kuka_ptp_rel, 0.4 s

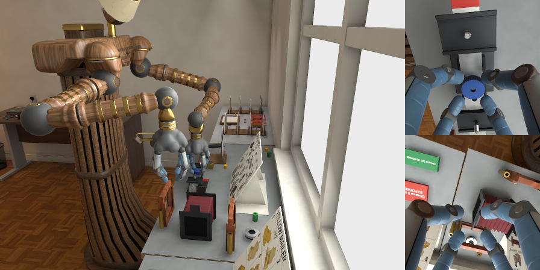R joints 99 84 -86 120 87 -96 -42, 458 -581 320, 0 0 -100, 46 89 0, 44, tips 0 -32 179, 32 0 179, 0 32 179, -32 0 179. L joints 14 75 -107 111 69 -80 -39, 472 -100 105, 0 0 -100, 77 64 0, 45, tips 0 32 179, 32 0 178, 0 -32 179, -32 0 178. Torso joints 405. Base. Camera 728 -1551 835, -14 93 -34, 99 14 -2

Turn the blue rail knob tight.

R: PTP_REL {A1 -0.02, A2 0.09, A3 0.13, A4 -0.02, A5 0.15, A6 -0.07, A7 0.00}
L: PTP_REL {A1 1.61, A2 -5.51, A3 4.00, A4 -0.09, A5 -3.18, A6 -5.57, A7 40.90}
L: GRIP(45.5)
SET_torso({t1 -1.5})
